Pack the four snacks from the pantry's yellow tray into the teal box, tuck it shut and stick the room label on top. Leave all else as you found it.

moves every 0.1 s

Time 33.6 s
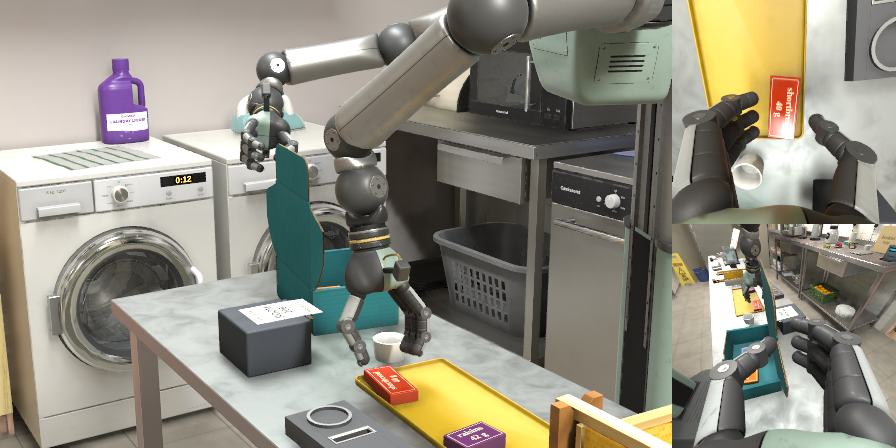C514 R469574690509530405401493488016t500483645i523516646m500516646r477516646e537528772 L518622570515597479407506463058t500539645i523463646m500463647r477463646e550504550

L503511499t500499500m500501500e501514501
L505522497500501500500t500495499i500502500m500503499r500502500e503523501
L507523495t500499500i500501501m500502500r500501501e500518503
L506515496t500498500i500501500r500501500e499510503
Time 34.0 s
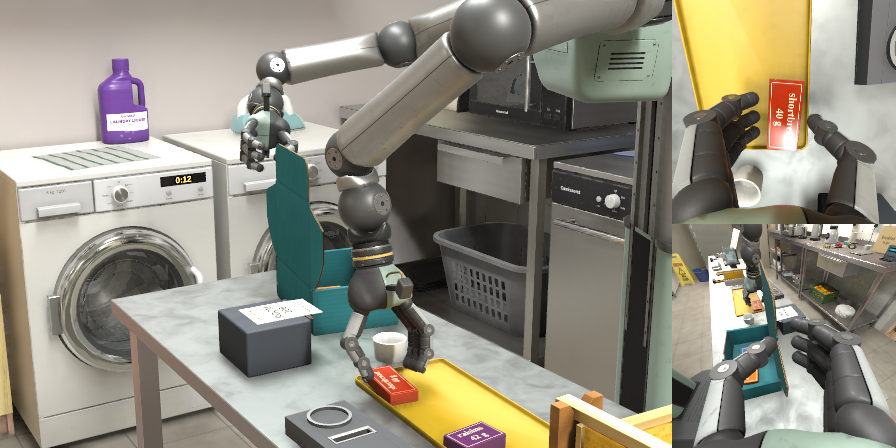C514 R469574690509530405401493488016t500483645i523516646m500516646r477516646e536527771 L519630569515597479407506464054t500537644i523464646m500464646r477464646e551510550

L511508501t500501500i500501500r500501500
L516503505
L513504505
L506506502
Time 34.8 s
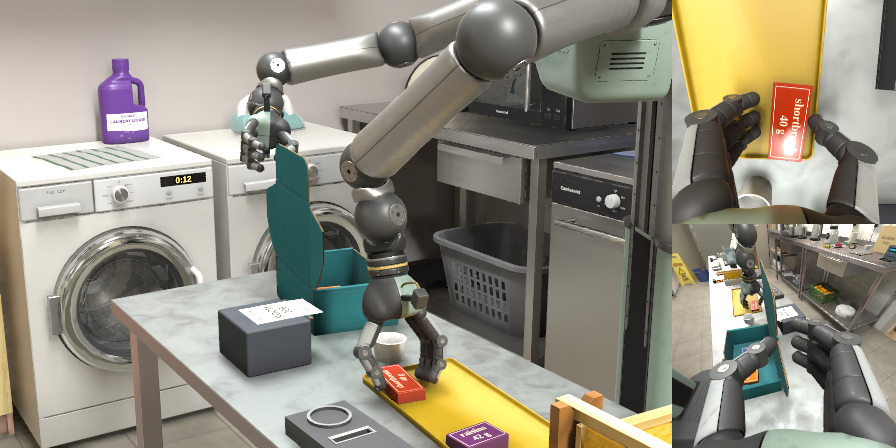C514 R469574690509530405401493488016t500483645i523516646m500516646r477516646e536527771 L524633570513597478407504463055t500538644i523465646m500465647r477464646e552512549

L503502500t500500501i500501500m500502500r500502500
L503500500i500505500m500505500r500505500
Li500508500m500509500r500508500
L502501500501500498500i500511500m500511500r500511500
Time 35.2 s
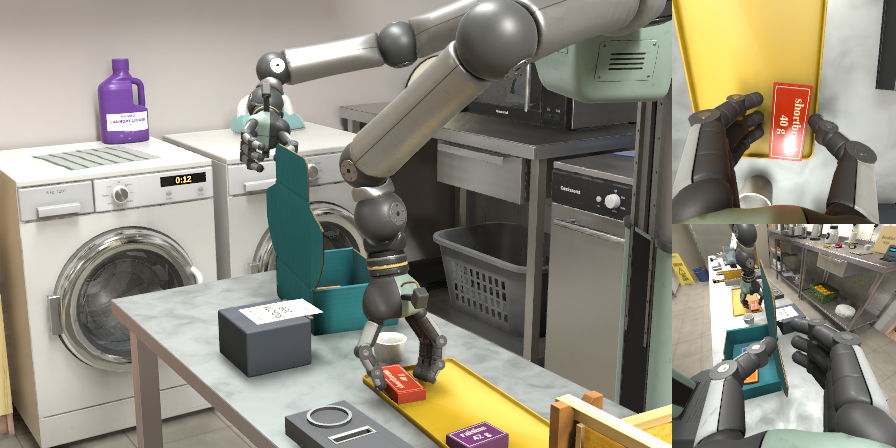C514 R469574690509530405401493488016t500483645i523516646m500516646r477516646e536527771 L524632570513597479407505464050t500538645i523470646m500470647r477470647e552512549

Lt500497500i500499500m500500499r500499500
L502501500t500494500i500498500m500498500r500498500
L502499500t500491498i500498499m500498499r500498499
L502496500
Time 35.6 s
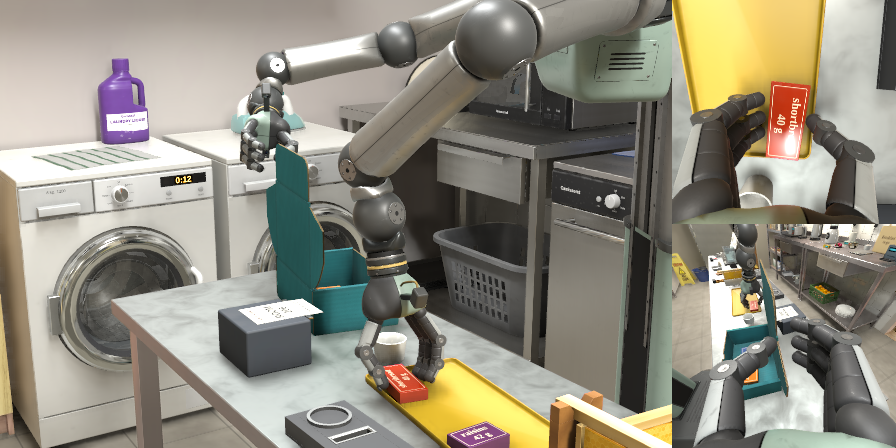C514 R469574690509530405401493488016t500483645i523516646m500516646r477516646e536527771 L524632570514597479407506464044t500534644i523470646m500471646r477471646e552512549

L502489500t500493499
L501481500t500493499i500504500m500504500r500504500
L500472500t500494500m500504500r500504500
L501469500t500502502i500499501m500500501r500499501
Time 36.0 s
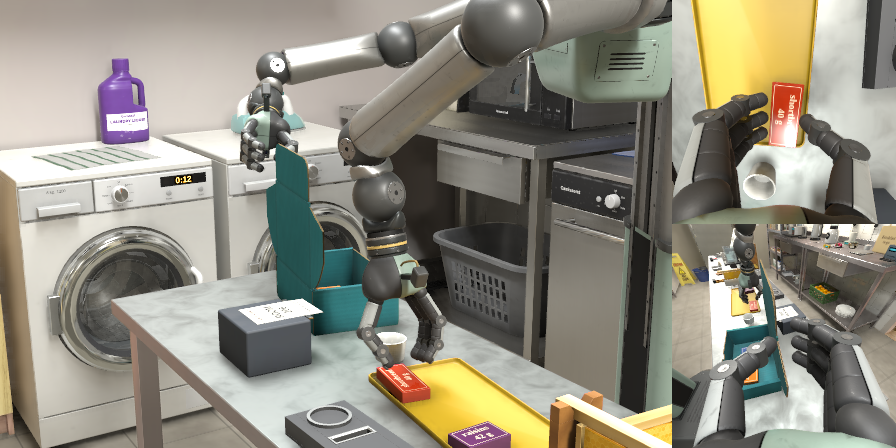C514 R469574690509530405401493488016t500483645i523516646m500516646r477516646e536527771 L524623570514597479407506464034t500527643i523474646m500475646r477474646e554507546

L501480500t500500502i500501501m500501501r500501501
Lt500498502i500504501m500503501r500503501
Lt500496500
Li500501500m500502500r500501500
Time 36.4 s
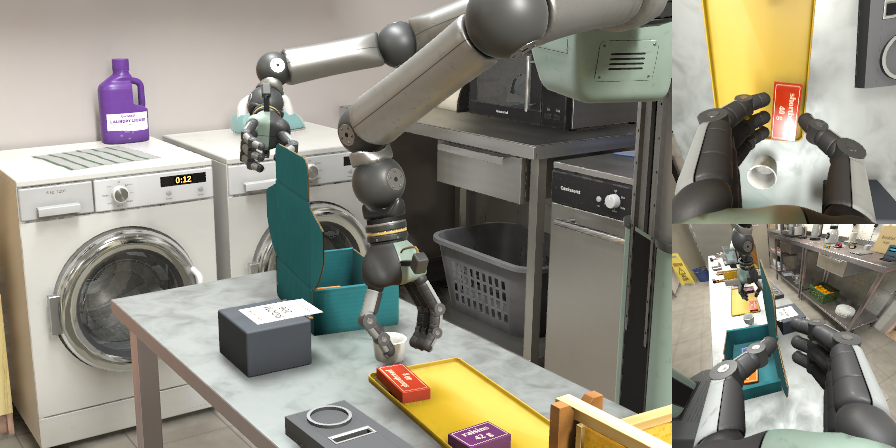C514 R469574690509530405401493488016t500483645i523516646m500516646r477516646e536527771 L524620570515597479407507464031t500526645i523476647m500477647r477476647e555505545

L501499500t500493498i500503499m500504499r500503499
Lt500499500i500501500m500501500r500501500
hold
L502499500m500499500
hold
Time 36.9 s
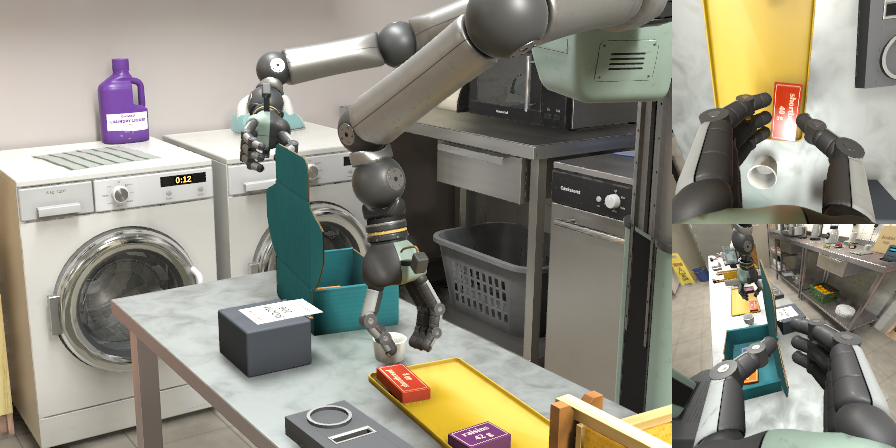C514 R469574690509530405401493488016t500483645i523516646m500516646r477516646e536527771 L525620570515597479407507464028t500524645i523477647m500478647r477477647e555505545

hold
hold
L501505500500501500500t500504500i500497500m500496500r500497500
L500511500500502500500t500507500i500493500m500493500r500494500
L501516500t500510500i500490500m500490500r500491500
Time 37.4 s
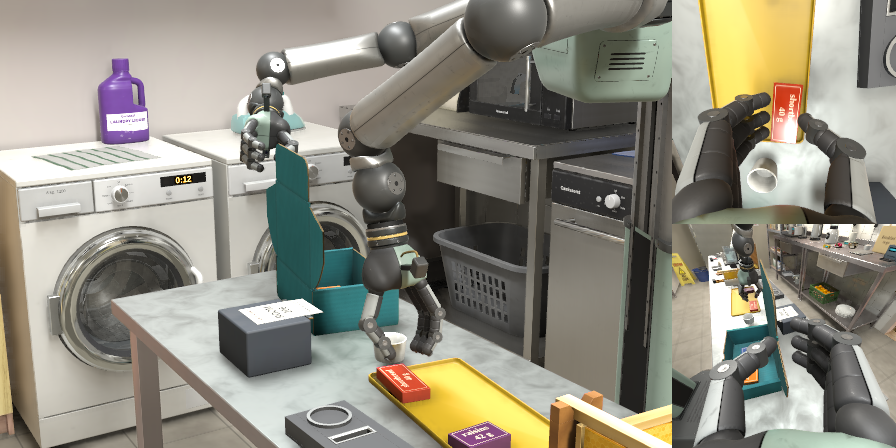C514 R469574690509530405401493488016t500483645i523516646m500516646r477516646e536527771 L525622570515597479407507465034t500527645i523475647m500475647r477474647e554506546

L501517500500501501500t500510500i500490500m500490500r500490500
L501515500
L501513500
L501509500
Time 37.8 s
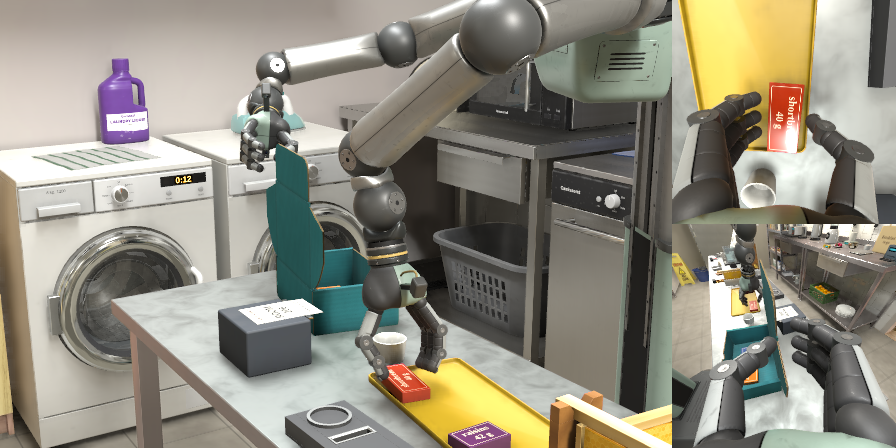C514 R469574690509530405401493488016t500483645i523516646m500516646r477516646e536527771 L524629570514597479406506466052t500535645i523466647m500465647r477465647e553510547

L502506501500500500500
L505502502t500501500
L509500503
L511499504
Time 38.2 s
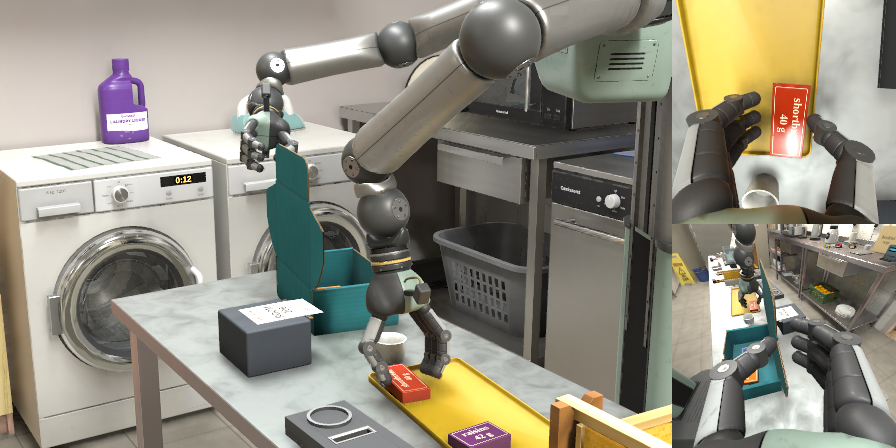C514 R469574690509530405401493488016t500483645i523516646m500516646r477516646e536527771 L526631571514597479406506466053t500536645i523465647m500465647r477465647e554511547

L512499504e499497500
L512499504e499497500
L511499504e501501499
L508499503
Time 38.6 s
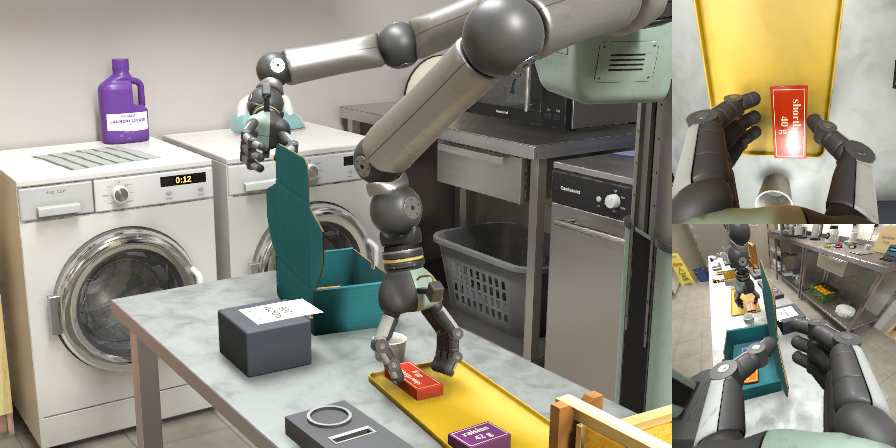C514 R469574690509530405401493488016t500483645i523516646m500516646r477516646e536528771 L531631572514597479406506466054t500537645i523465647m500465647r477465647e554511546

hold
hold
hold
hold
L498501500500493500500
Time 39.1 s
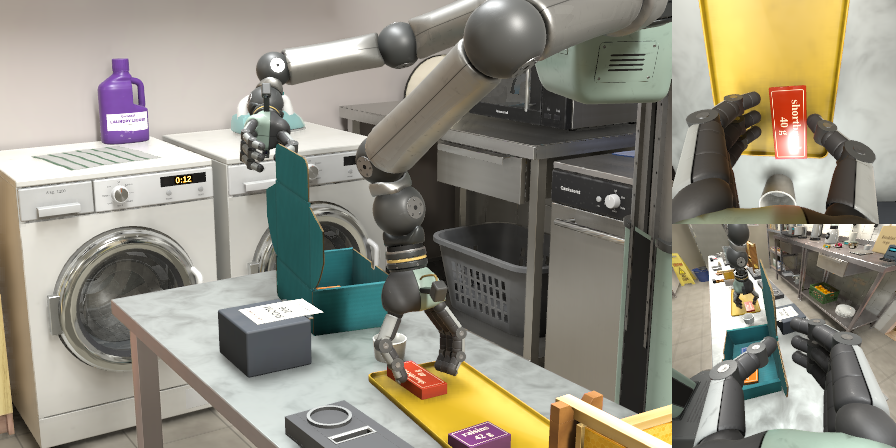C514 R469574690509530405401493488016t500483645i523516646m500516646r477516646e536528771 L531631573514597479406506466054t500537645i523465647m500465647r477465647e555511546

L495502499500486500500
L496505499500490500500
L499507500
L501505501
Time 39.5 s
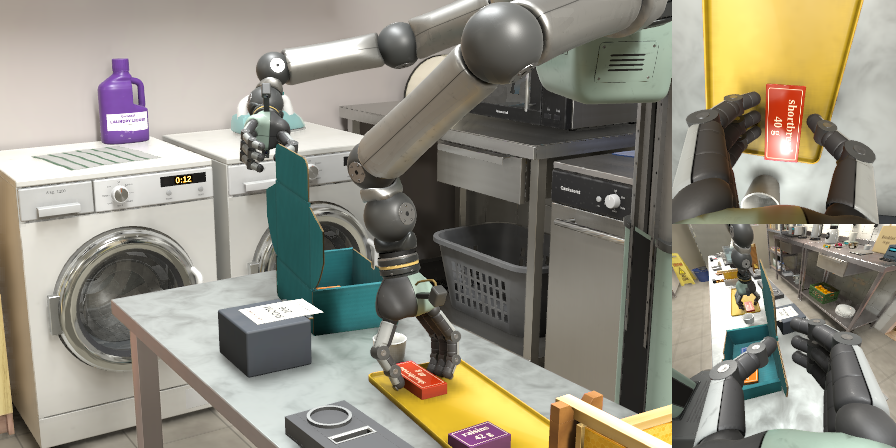C514 R469574690509530405401493488016t500483645i523516646m500516646r477516646e536528771 L530633572517597481412507454054t500537645i523465647m500465647r477465647e554513547

L501501500500500500500
hold
hold
Lt500498500i500502500m500502500r500502500
L501500500t500495500i500505500m500505500r500505500
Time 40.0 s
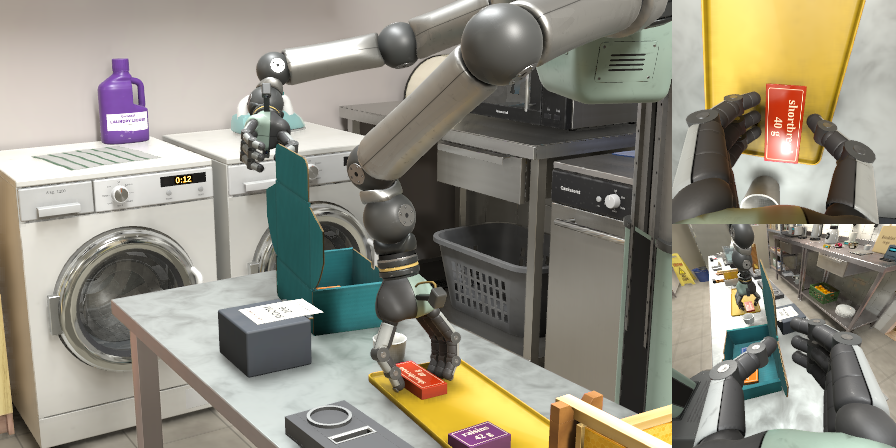C514 R469574690509530405401493488016t500483645i523516646m500516646r477516646e536528771 L530633572517597481412507454053t500536645i523465647m500465647r477465646e554513547

Lt500491500i500509500m500509500r500509500
Lt500489500i500511500m500511500r500512500
Lt500497500i500502500m500501500r500502500
Lt500495499i500502499m500502499r500502500
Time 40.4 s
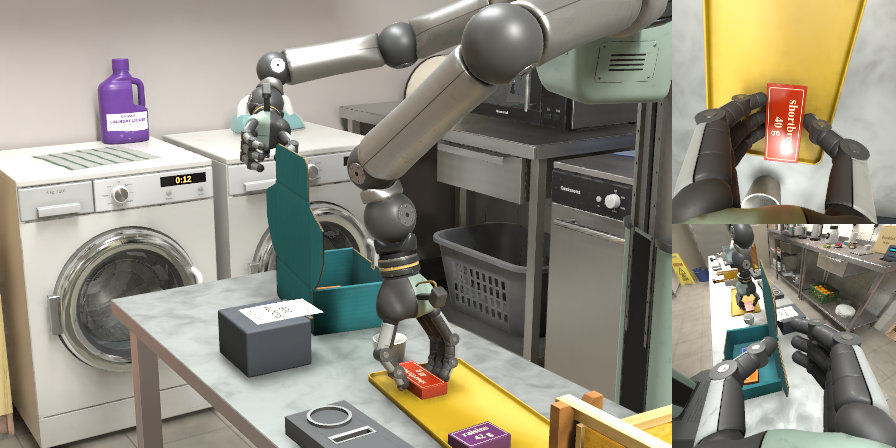C514 R469574690509530405401493488016t500483645i523516646m500516646r477516646e536528771 L530633573518597481412507454041t500530645i523472647m500471647r477471646e554513547

Lt500492497i500503498m500503498
Lm500505499r500502500
Lt500491498i500506499m500506499r500504500
Lm500507499r500505499
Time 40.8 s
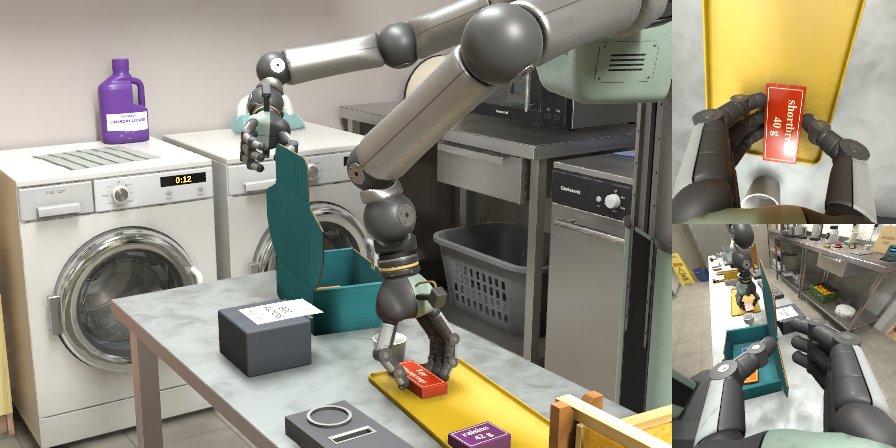C514 R469574690509530405401493488016t500483645i523516646m500516646r477516646e536528771 L530633573517597481412507454039t500528644i523473646m500471647r477471646e554513547

hold
hold
hold
L501498500
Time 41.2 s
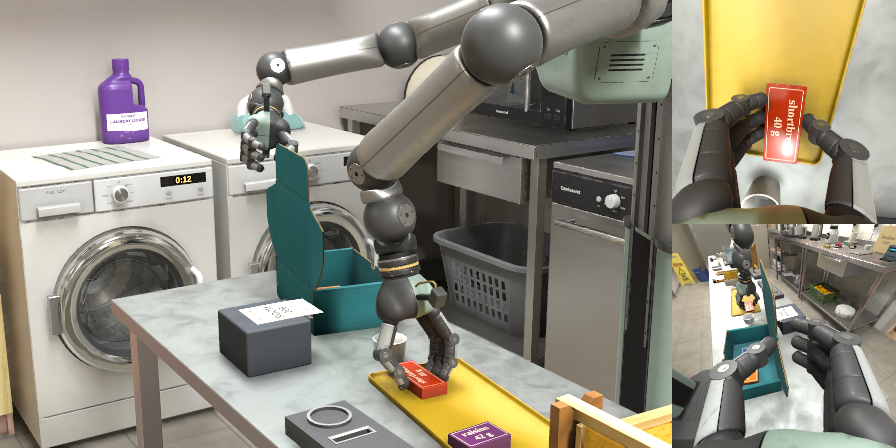C514 R469574690509530405401493488016t500483645i523516646m500516646r477516646e536528771 L530633573518597481412507454039t500529645i523473646m500472647r477471646e554513547

L501495500
L501487500
L501479500t500493499i500502500m500506499r500502500
L501471500t500495499i500501500m500505499
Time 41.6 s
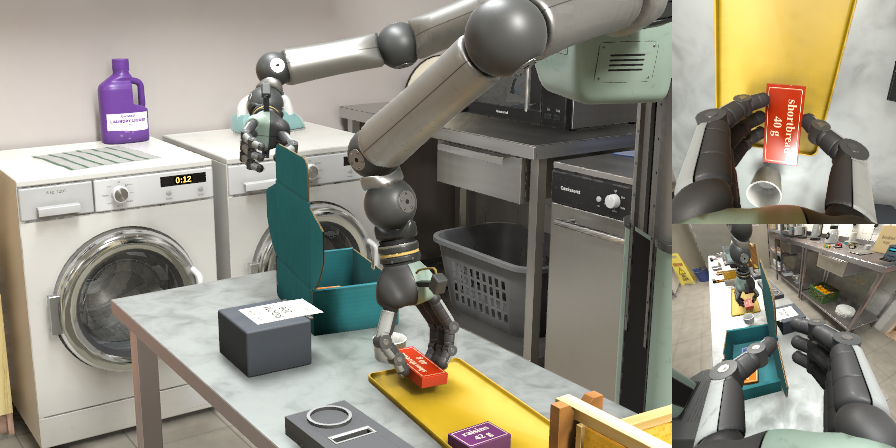C514 R469574690509530405401493488016t500483645i523516646m500516646r477516646e536528771 L530627573517597481412507454040t500529645i523475646m500471647r477471646e555510546

L501468500i500499500m500506499
L501479500
L501492500
hold
